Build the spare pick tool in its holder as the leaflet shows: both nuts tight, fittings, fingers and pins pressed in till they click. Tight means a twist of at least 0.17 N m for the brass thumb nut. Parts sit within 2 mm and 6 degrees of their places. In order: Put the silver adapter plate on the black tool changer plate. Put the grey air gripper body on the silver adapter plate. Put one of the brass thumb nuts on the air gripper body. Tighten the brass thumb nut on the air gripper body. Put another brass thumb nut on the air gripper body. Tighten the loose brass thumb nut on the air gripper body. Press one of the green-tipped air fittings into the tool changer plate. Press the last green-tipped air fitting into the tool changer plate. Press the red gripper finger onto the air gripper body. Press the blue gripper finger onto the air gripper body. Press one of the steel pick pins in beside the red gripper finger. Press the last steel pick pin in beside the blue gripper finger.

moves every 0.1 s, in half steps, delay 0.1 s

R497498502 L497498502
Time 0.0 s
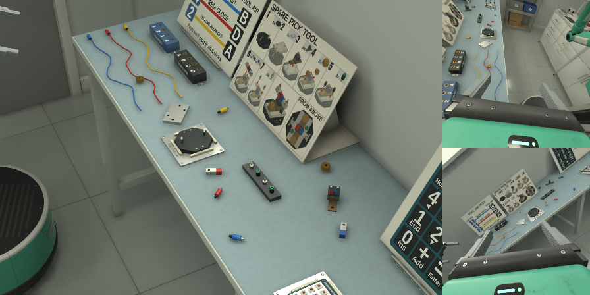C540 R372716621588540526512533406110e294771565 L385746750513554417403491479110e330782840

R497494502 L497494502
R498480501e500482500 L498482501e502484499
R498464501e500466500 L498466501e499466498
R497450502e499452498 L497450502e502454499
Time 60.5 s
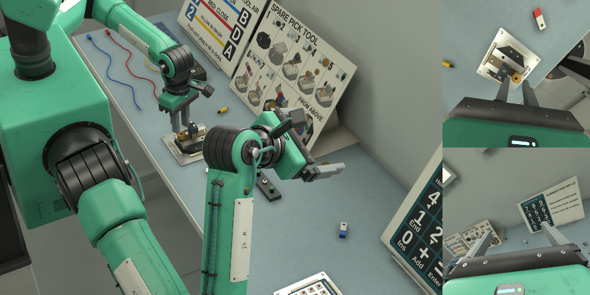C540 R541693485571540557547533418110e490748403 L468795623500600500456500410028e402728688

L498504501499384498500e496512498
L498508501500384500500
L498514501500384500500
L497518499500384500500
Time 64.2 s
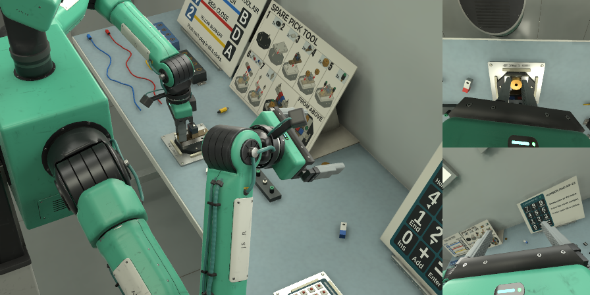C540 R540693485571540557547533418110e490748403 L468802623500600500491500600023e407718688

L499500498500590500500
L499500498500544500500
L499500498500512500500
hold
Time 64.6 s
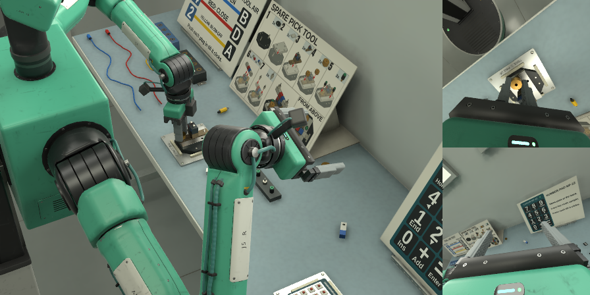C540 R541693485571540557547533418110e490748403 L468802623500600500532500595023e407717688

hold
L499500498500498500510
L499500498500498500505
hold
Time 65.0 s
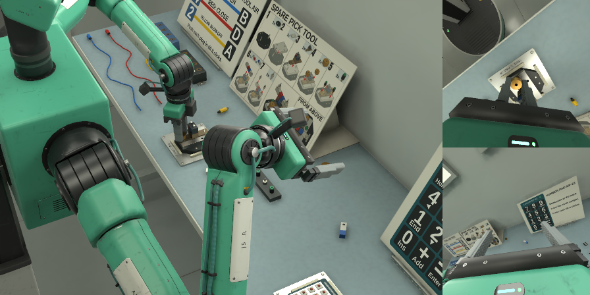C540 R541693485571540557547533418110e490748403 L468802623500600500532500595030e407717688

hold
L498490501500474500500
L498478501500430500500
L497474499500396500500e496500500
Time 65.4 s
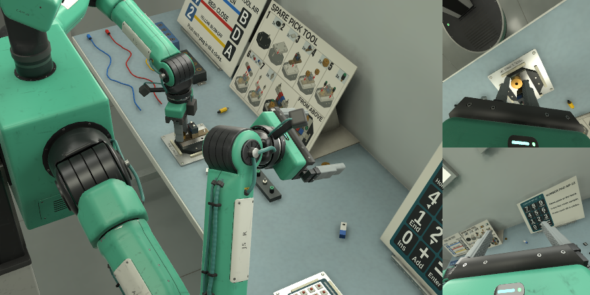C540 R541693485571540557547533418110e490748403 L468800623500600500509500600028e407718688

L497476499500386500500e497500499
L498480501500386500500e494502501
L497482502500384500500e492504502
L496488500500384500500
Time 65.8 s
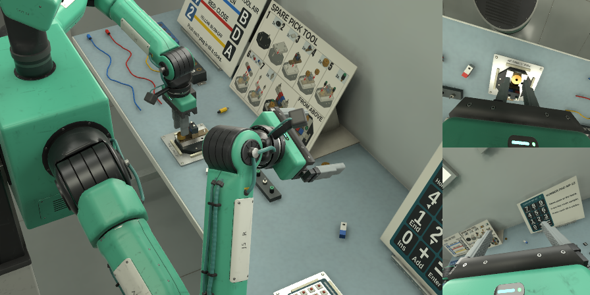C540 R541693485571540557547533418110e490748403 L468796623500600500431500572028e405718689

L497492499500384500500
L497498499500384500500
L498500501500386500500
L498500501500386500500e497510499
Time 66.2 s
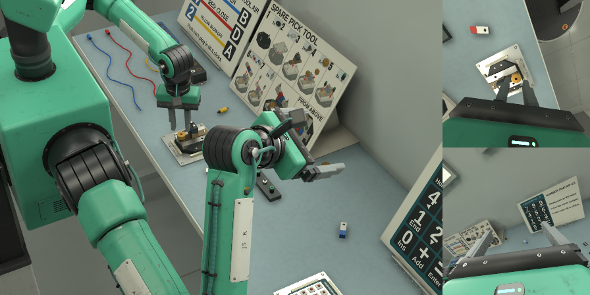C540 R541693485571540557547534418110e490748403 L468795622500600500400500506028e404720689

L498498501502384499500
L497498499502384499500
L497500499500386500500
L498500501500384500500e497512499
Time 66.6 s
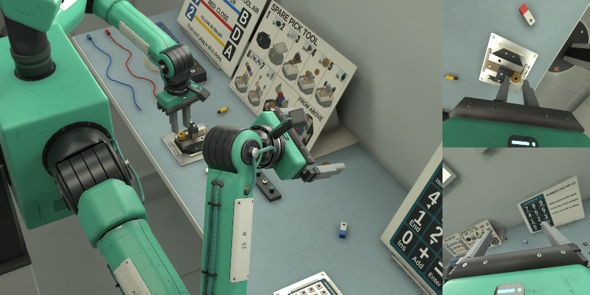C540 R541693485571540557547533418110e490748403 L468795622500600500430500428028e403723689

L498500501502384499500
L498502501502384499500
L497508499500386500500
L497514499500384500500e496520498
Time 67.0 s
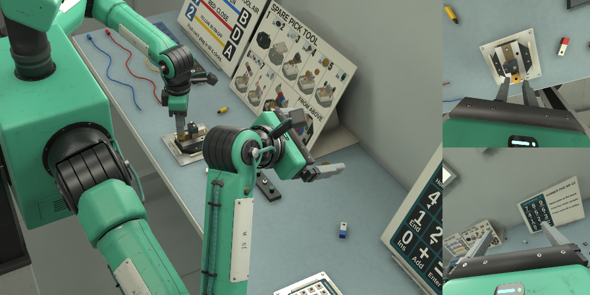C540 R541693485571540557547533418110e490748403 L468796623500600500519500402028e402728688

L498518501502384499500e500520496
L498520501502386499500e498520497
L497524499500386500500
L497520499500410500500
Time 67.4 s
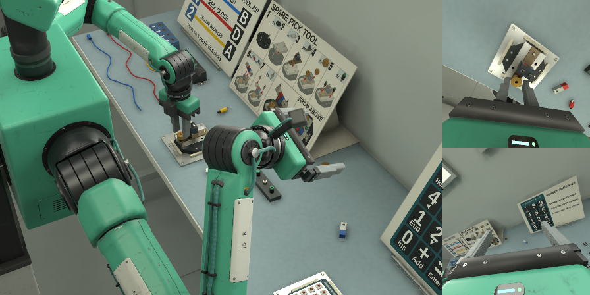C540 R541693485571540557547533418110e490748403 L468801623500600500587500450028e401733687

L497510499500456500500
L498502501
hold
hold
L497498499502500499472
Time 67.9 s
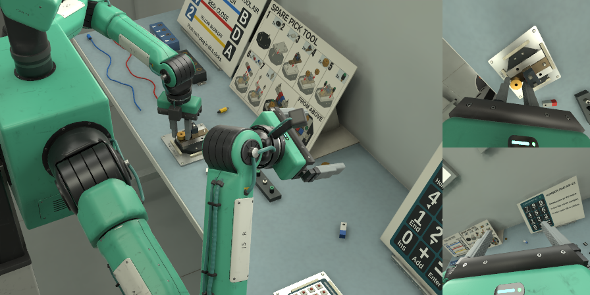C540 R541693485571540557547533418110e490748403 L468802623500600500595500468028e401734687

hold
hold
hold
L497498499500526500500
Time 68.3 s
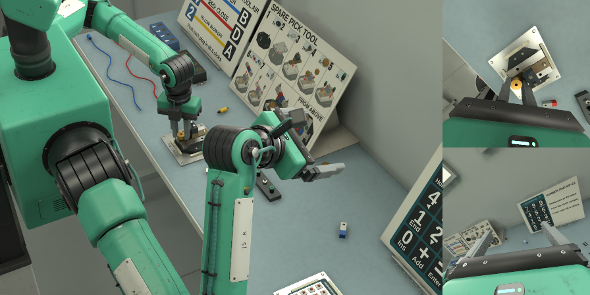C540 R541693485571540557547533418110e490748403 L468802623500600500595500468023e401734687

L497498499498572501500
L497498499498604501500e507482503
L497498499498614501500
L497498499500614500500
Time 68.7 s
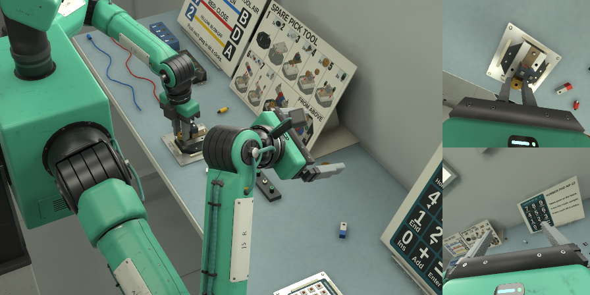C540 R541693485571540557547533418110e490748403 L468802623500600500555500417023e402732687

L497498499500616500500e510482501
L497498499498616501500
L497498499498616501500
L497498499498616501500e508480502
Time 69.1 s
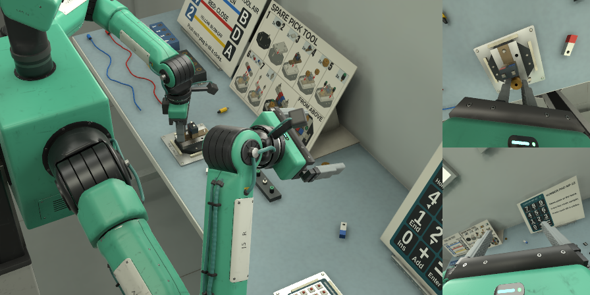C540 R541693485571540557547533418110e490748403 L468802623500600500473500404023e403728688

L497498499498616501500
L497498499498614501500
L497498499498614501500e507480503
L497498499498616501500
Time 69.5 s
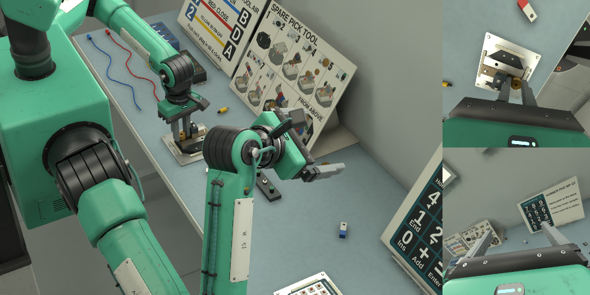C540 R541693485571540557547533418110e490748403 L468802623500600500410500457023e405724688

L497498499500616500500
L497498499500616500500e511482498
L497498499498616501500
L497498499498616501500
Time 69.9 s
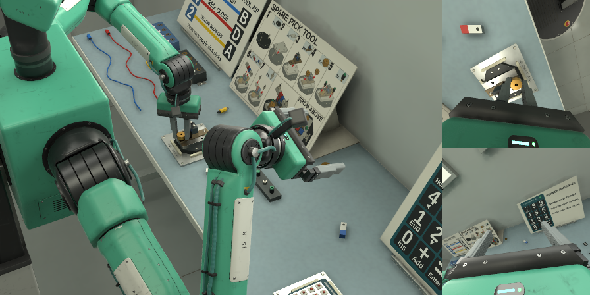C540 R541693485571540557547533418110e490748403 L468802623500600500409500541023e406720688

L499498498500614500500e512484497
L499498498500616500500
L499498498500616500500
L499498498500616500500e514482496
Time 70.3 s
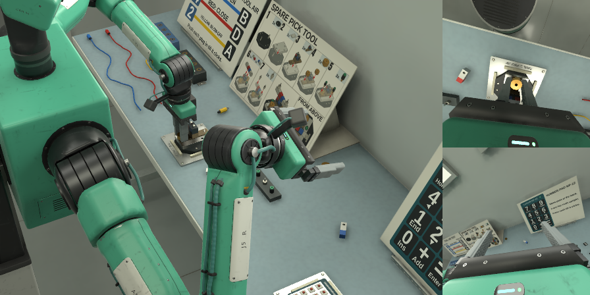C540 R541693485571540557547533418110e490748403 L468802623500600500470500596023e407717688

L499498498500616500500
L499498498500590500500
L499498498500544500500
L499498498500512500500
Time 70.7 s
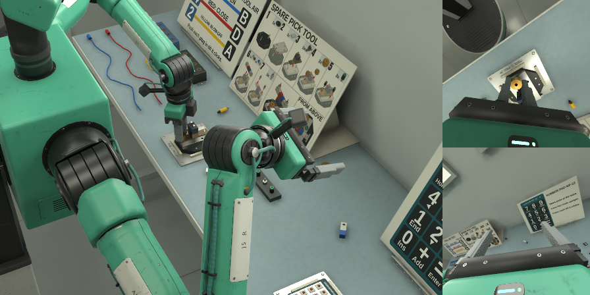C540 R541693485571540557547533418110e490748403 L468802623500600500532500595023e409714688

hold
hold
L499498498500498500510
L499498498500498500505
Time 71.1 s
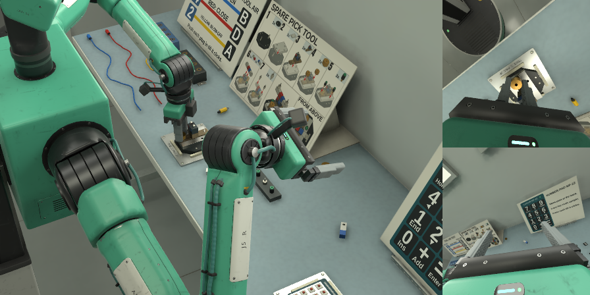C540 R541693485571540557547533418110e490748403 L468802623500600500532500595027e409714688

hold
hold
L498494501500476500500
L498482501500432500500e495494503
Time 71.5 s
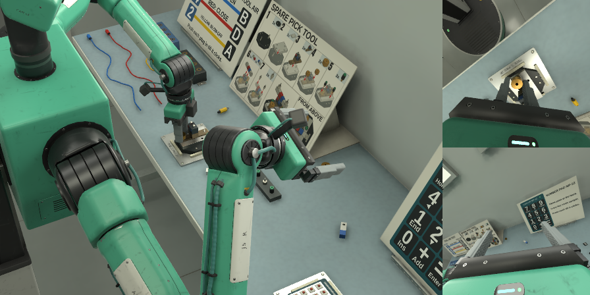C540 R541693485571540557547533418110e490748403 L468802623500600500530500595028e409714688

L497474499500402500500
L497474499500392500500
L496480500500390500500
L498482501500388500500
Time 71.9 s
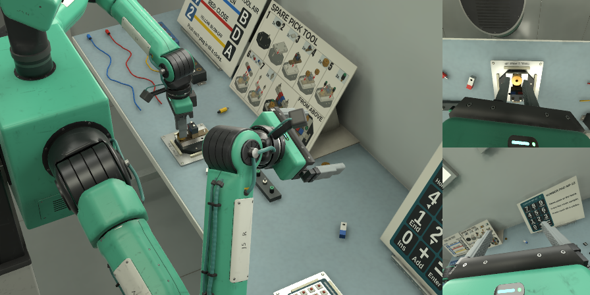C540 R541693485571540557547533418110e490748403 L468797623500600500452500588028e407715688

L498486501500390500500e497506499
L497494499500392500500e498502501
L497496499502392499500
L498498501500390500500
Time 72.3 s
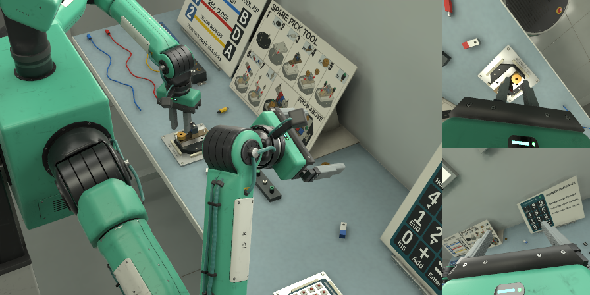C540 R541693485571540557547533418110e490748403 L468795622500600500403500525028e406716689

L498500501500390500500
L498500501500388500500
L497498499502390499500e498508501
L497498499502390499500
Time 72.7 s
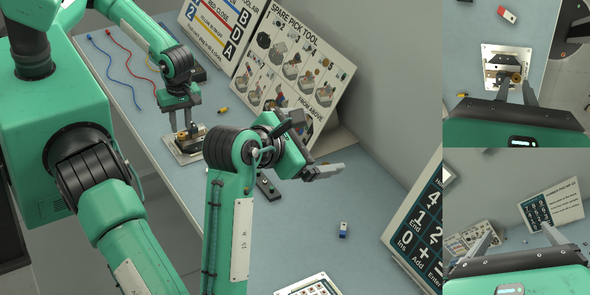C540 R541693485571540557547533418110e490748403 L468795623500600500411500455028e405719689

L497498499500390500500
L497500502500392500500
L497508502500390500500e496512500
L498520501502392499500
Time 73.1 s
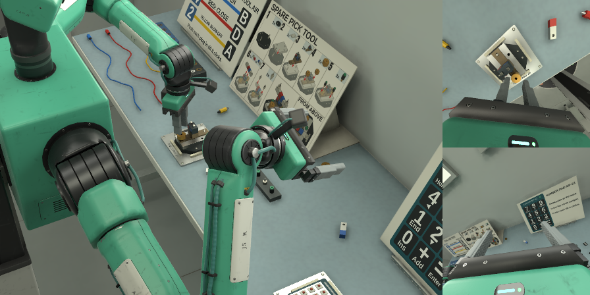C540 R541693485571540557547533418110e490748403 L468795623500600500471500404028e404722689

L498528501502414499500
L497532499500458500500
L497524499
hold
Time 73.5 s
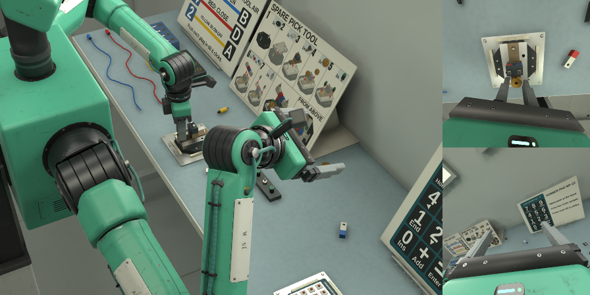C540 R541693485571540557547533418110e490748403 L468802623500600500520500402028e404727688

hold
hold
L498500501500500500472
hold
hold
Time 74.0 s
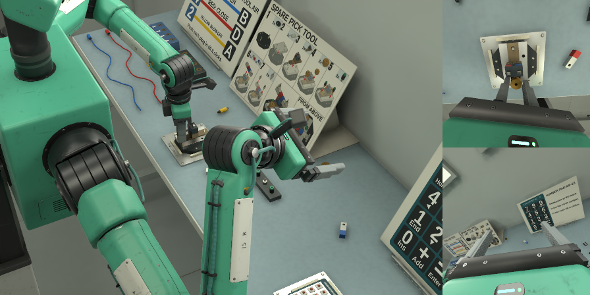C540 R541693485571540557547533418110e490748403 L468802623500600500520500402023e404727688

hold
L498500501499524498500
L499500498499566498500
L499500498500598500500e508484502
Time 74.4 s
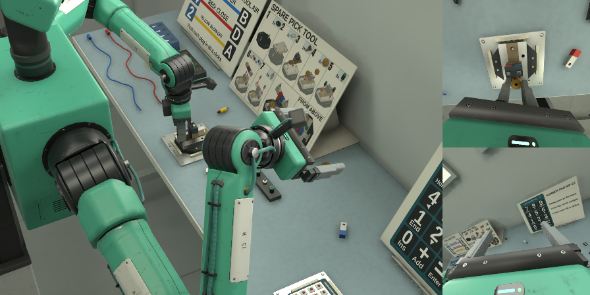C540 R541693485571540557547533418110e490748403 L468802623500600500513500401023e404727688

L499500498500610500500
L499500498499612498500
L499500498500610500500e508480502
L499500498500610500500
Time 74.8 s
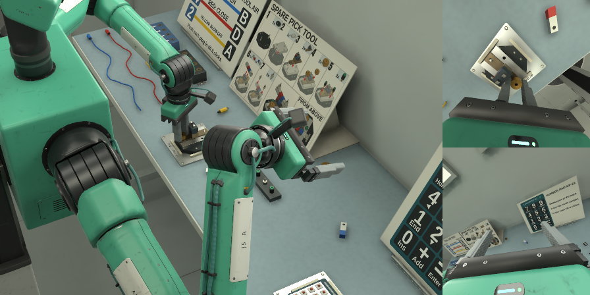C540 R541693485571540557547533418110e490748403 L468802623500600500433500426023e405723688

L499500498498610501500
L499500498498610501500
L499498498498608501500e509484499
L499498498498610501500
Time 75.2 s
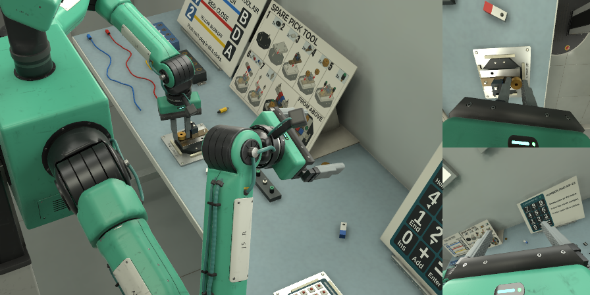C540 R540693485571540557547533418110e490748403 L468802623500600501400500497023e407719688

L499498498498612501500e512482497
L498498497500586500500
L498498497499544498500
hold
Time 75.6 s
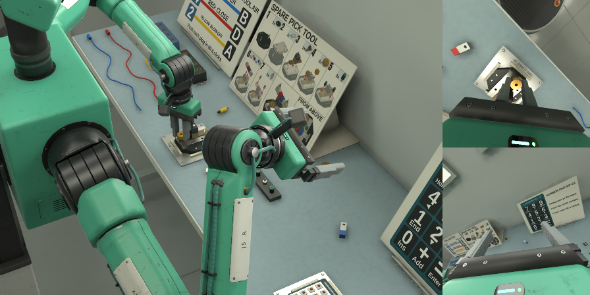C540 R541693485571540557547533418110e490748403 L468802623500600500418499557024e408717688

hold
L502498499500502500500
hold
hold
L502498499499502498510
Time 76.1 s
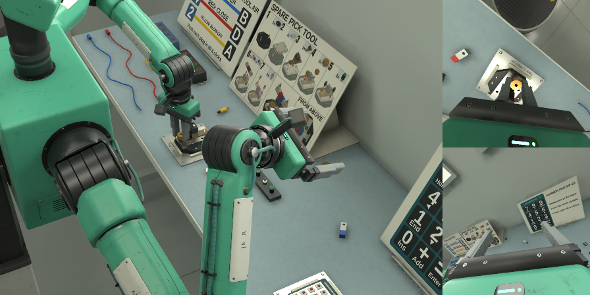C540 R540693485571540557547533418110e490748403 L467802623500600500421500562024e408717688

L502498499499502498505
hold
hold
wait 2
L497486499
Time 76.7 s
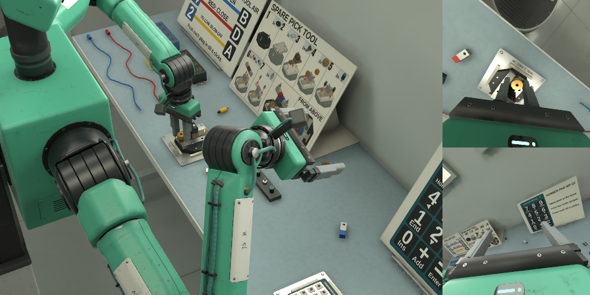C540 R541693485571540557547533418110e490748403 L468802623500600500422500563029e408717688

L497470499
L497454499
L499446498500496500509e498472501
L517448490496480500500e511476498
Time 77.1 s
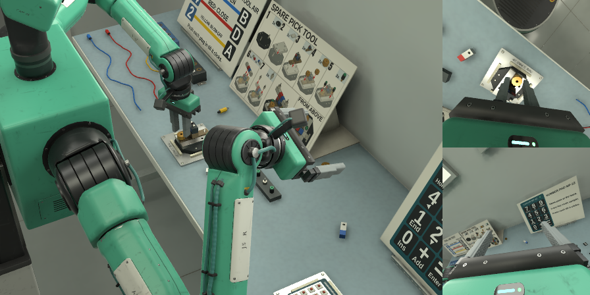C540 R541693485571540557547533418110e490748403 L468795622500600500422500562029e407713689

L537458480489462502500e525486494
L552476471485446502500e536500490
L559490466483438499500e538508489
L558498465483436499500
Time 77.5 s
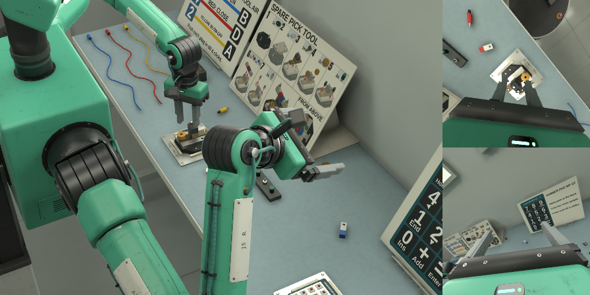C540 R541693485571540557547533418110e490748403 L477788618501600492406504535038e413712687

L559496466483436499500
L559496466483434499500
L559498469483434499500
L560500468483434499500
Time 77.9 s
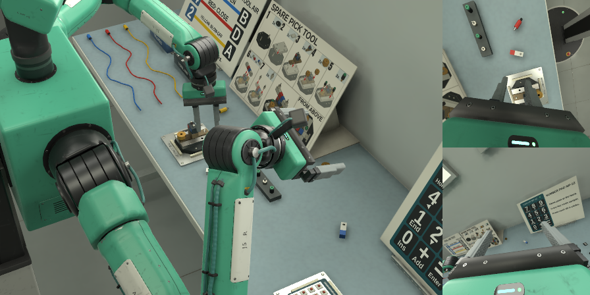C540 R541693485571540557547533418110e490748403 L490788610508598481401505486038e420716684

L563500469482436497500
L566500467485434495500
L569500467486434492500
L574502467488434488500
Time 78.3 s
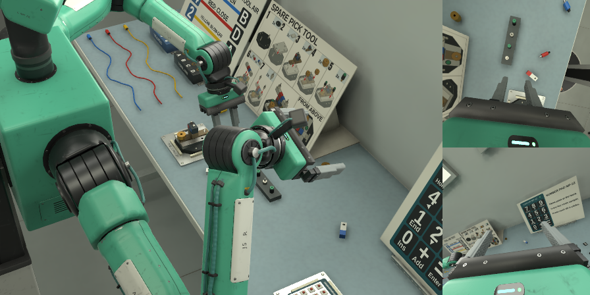C540 R541693485571540557547533418110e490748403 L502788604518595476416503447038e426719681

L576504471492434486500
L577504472494434483500
L572506473496434481500e556526457
L572504475498434480500e559528450
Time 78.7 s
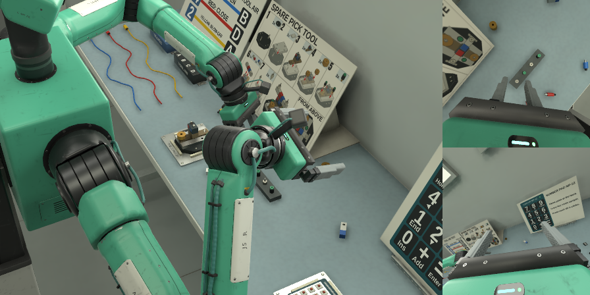C540 R541693485571540557547533418110e490748403 L521789596539591485457504410038e439725673

L572504475498434480500e560534445
L573506477498434480500
L572508480496436481500
L574512488497438483500
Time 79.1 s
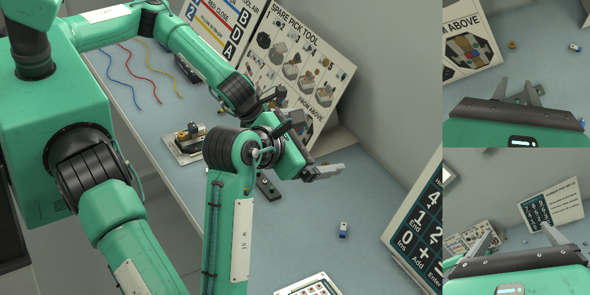C540 R541693485571540557547533418110e490748403 L537791591553585505504504400038e452733659

L576518498501444486500
L573526512503454489500
L567530522502464492500
L558530530501474495500
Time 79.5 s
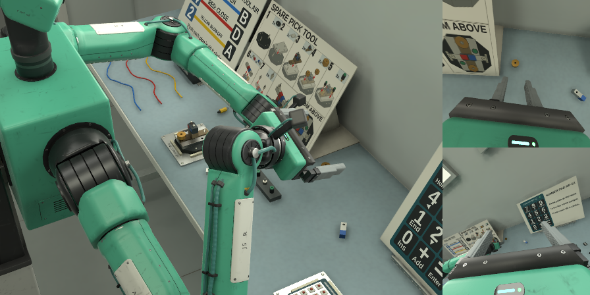C540 R541693485571540557547534418110e490748403 L554796591555580525541501409038e462740645

L552528532502480496500
L536522525501486497500
L524516516501490497500
L514508512
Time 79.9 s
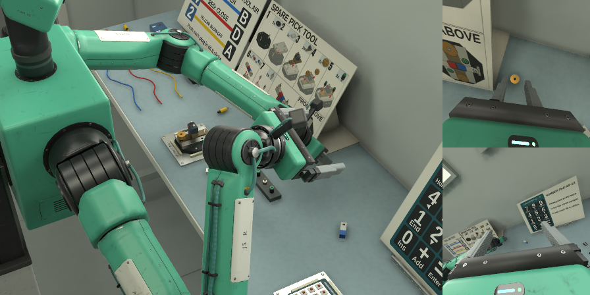C540 R541693485571540557547533418110e490748403 L564801596552579533554500416038e465742638

L507504508502498499500e509494488
Le506492494
hold
L497498502
